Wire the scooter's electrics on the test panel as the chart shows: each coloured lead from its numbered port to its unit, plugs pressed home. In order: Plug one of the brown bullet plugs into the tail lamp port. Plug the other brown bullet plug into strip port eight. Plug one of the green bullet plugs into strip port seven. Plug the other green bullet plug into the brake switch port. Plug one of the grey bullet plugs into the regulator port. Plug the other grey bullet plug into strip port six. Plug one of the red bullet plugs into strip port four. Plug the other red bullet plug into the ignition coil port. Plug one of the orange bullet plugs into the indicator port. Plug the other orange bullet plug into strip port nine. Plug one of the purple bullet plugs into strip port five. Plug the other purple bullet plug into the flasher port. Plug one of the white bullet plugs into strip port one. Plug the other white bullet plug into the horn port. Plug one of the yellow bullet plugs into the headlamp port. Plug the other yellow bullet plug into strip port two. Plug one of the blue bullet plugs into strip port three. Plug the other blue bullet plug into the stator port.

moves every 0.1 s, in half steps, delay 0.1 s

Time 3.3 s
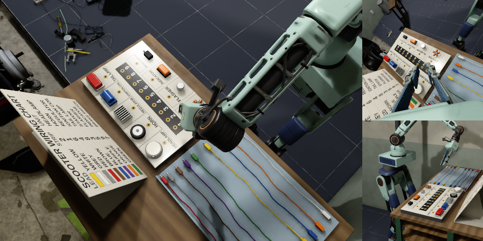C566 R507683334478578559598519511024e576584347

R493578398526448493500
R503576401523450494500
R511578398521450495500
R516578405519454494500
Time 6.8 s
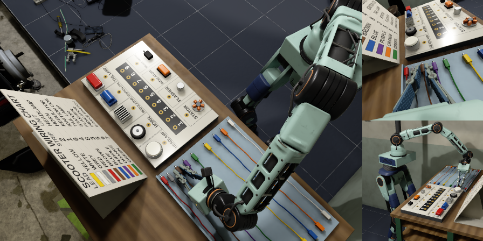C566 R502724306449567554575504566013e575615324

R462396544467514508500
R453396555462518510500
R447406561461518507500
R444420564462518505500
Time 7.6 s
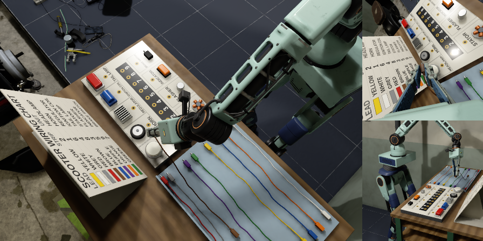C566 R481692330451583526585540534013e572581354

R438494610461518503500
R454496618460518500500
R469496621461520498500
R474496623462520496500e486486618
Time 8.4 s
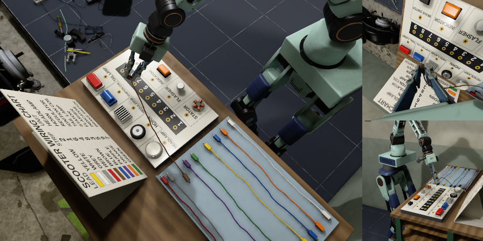C566 R462690381453588489588544481013e563575400

R455498594464518491500
R434502570462518490500
R414518542461520489500
R406536518461520489500
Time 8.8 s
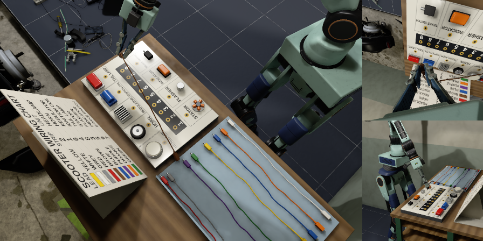C566 R449690402457585469585527456013e554590427

R416562507463520488500
R436582504467518490500
R461588503475514492500
R480584504483510494500
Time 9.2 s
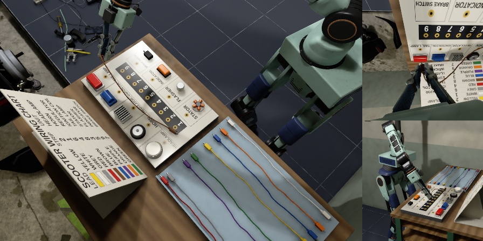C566 R434701404460579454581507441013e543611432

R493562501490506497500
R498542499
R501522498
hold
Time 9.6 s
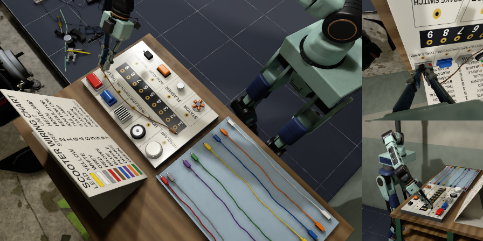C566 R431716404460576449578499437013e539625434

hold
hold
hold
hold
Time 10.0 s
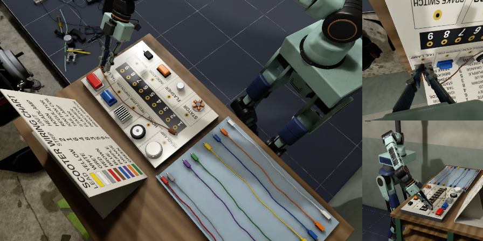C566 R431716404460576450578500437013e539625434

hold
hold
R501510494499500502500
R500518487
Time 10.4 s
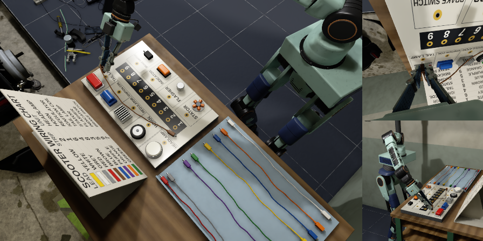C566 R431717404460576450578500437013e539625434

R501518489497500501500
R500512496
R500512500
R500512500
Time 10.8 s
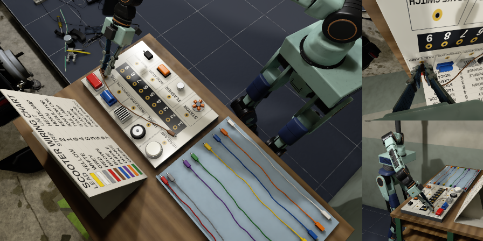C566 R431720402459575448578499437013e539627434

R500514500
R500518500
R500520500
R500522500
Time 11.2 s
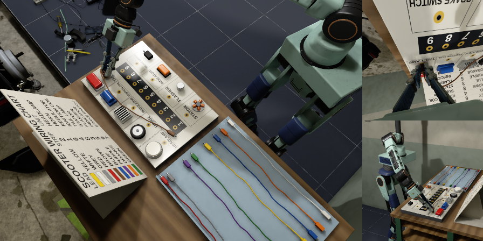C566 R432722402459575448578500437013e538629435

hold
hold
R500508500
R500504500
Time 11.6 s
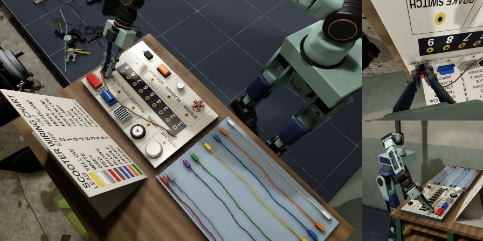C566 R432723402459575448578500437013e538630435

R500500500
R500498500
hold
hold
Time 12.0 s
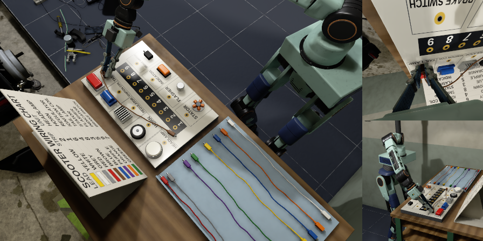C566 R432723402459575449578499437013e538629435

hold
R499496502
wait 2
R500496500500500500514
R500496500500500500507
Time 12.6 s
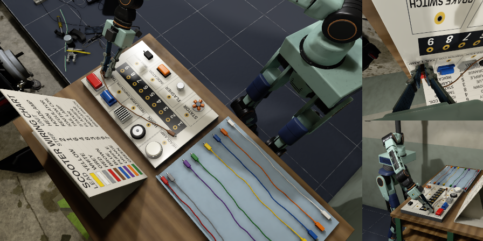C566 R432723402459576448578499437013e538629434

hold
hold
R504494504
R511480514
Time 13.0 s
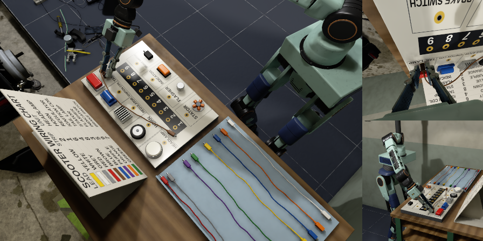C566 R431722402459576449578499437020e538629434

R520458523499502493504
R532436529496506482500
R536418527494514472500
R538410523492520458500
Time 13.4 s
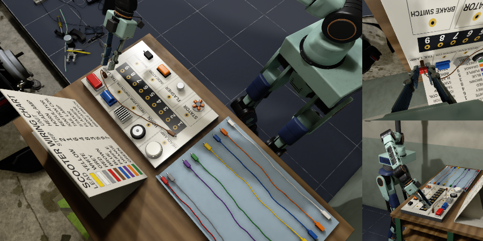C566 R437711408464578449575491434024e542617435

R538418505491522451500
R538436486493524447500
R544460462495524448500
R550488436497524447500
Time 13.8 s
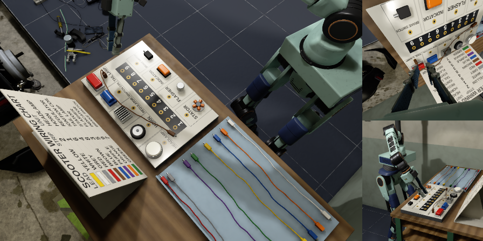C566 R444696409481584449558467425024e541614429

R554504419500526446500
R553512412503528445500
R554512411504528446500
R554514411506526447500
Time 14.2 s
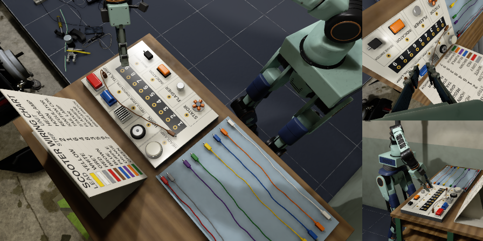C566 R456695391508586450520450416024e536615415

R555514411508526448500
R555514413510526449500
R555514411512526448500
R552516414514524449500
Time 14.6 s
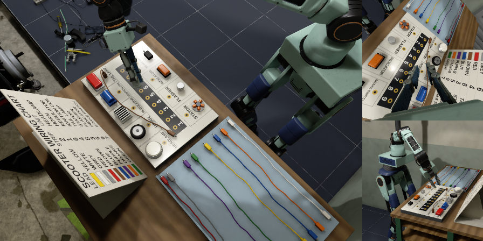C566 R467698374528583452488454412024e533619406

R549524419516524450500
R546536427518522451500
R537542440516518459500
R528544458513514469500
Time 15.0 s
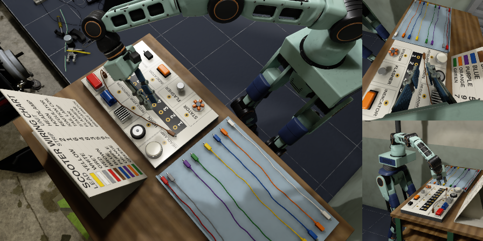C566 R479704354552573456456479413024e528640391

R519528480507508481500e505606476
R510512494e504558487
R503502499e502514496
Re502500501
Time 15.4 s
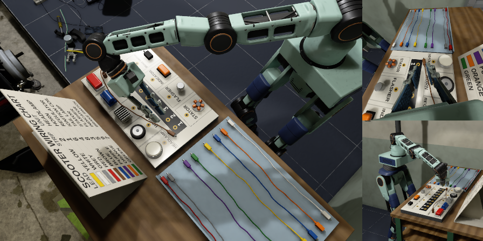C566 R482709350558569457450489414024e529654388

hold
hold
R503506495502500501500e496448516
R509512491504502500500
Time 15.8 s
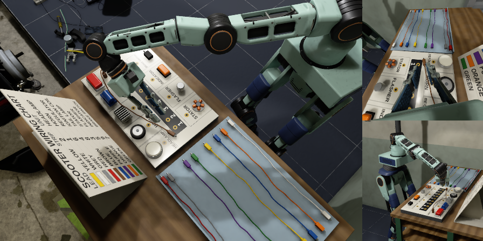C566 R482709350558569457450489414024e528654388

R516518486507504499500
R521528477511506501500
R525534472513506502500
R529534474513506502500
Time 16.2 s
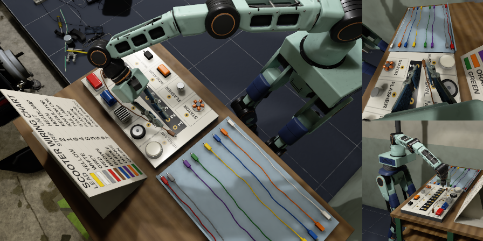C566 R485714347558571459448494415024e528640391

R524532479511506501500
R516530486506504501500
R509526491
R504518496
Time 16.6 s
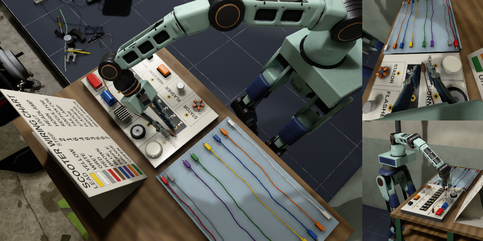C566 R491721342556574463445500417024e529633390

R501510498
R500506500
hold
R500504500500500500476
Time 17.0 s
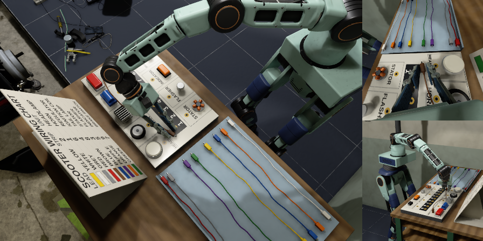C566 R491723342556574462444500417024e529634390

hold
hold
hold
hold
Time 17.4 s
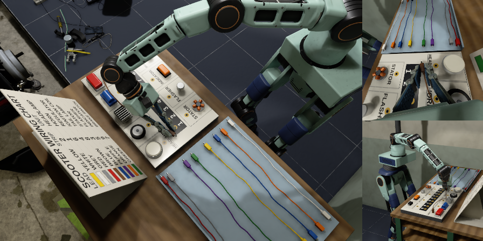C566 R492723342556574462444500417014e529634390

hold
R498488499498500504500
R497468501497498510500
R491438513493492523500
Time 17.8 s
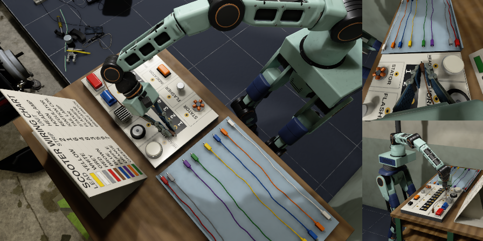C566 R491720342554575462445497417013e530629391

R482420527487486536500
R470416543485480544500
R460416554487476549500
R454418560487476554500e553408560
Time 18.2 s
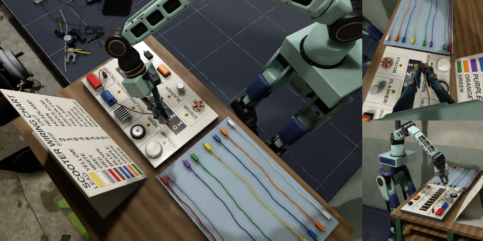C566 R486705348537584460458476412013e535610398

R455426563488476555500e554422563
R454446569492474552500
R451464576494474553500
R449484580496474554500
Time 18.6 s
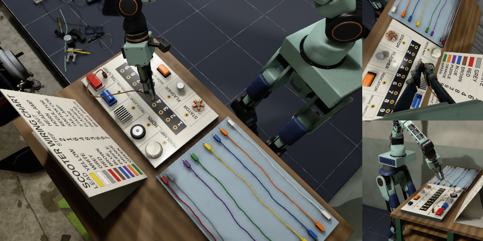C566 R475691365505590457494457410013e549591414

R449494584497474555500
R451500585502476555500
R451502585505476554500
R450502587505476556500
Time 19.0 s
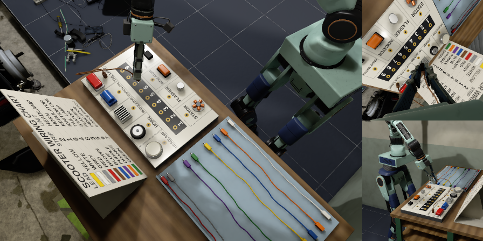C566 R464690383476586455529462412013e557588428

R454506584508478555500
R461518574511478555500
R469532558513480551500
R484554537510486543500
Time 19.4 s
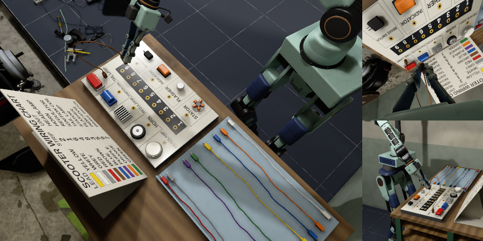C566 R456693398454576455552482416013e562593442

R496572518508490533500
R503580504505494521500
R503580499503496508500
R503566499501500503500
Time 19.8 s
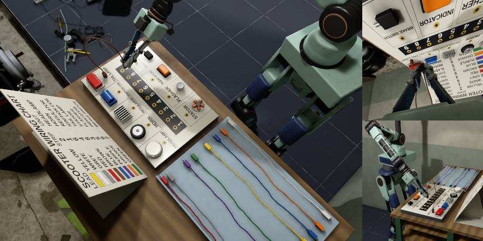C566 R455708401441567455560499420013e563608457

R500542500
R500520500
hold
hold
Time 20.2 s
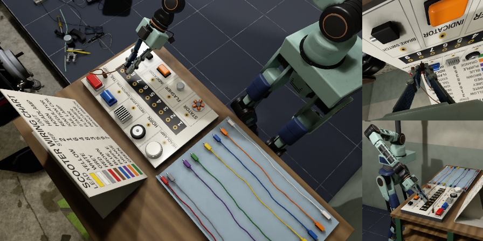C566 R454716401441567455559499420013e561616460

hold
hold
hold
hold
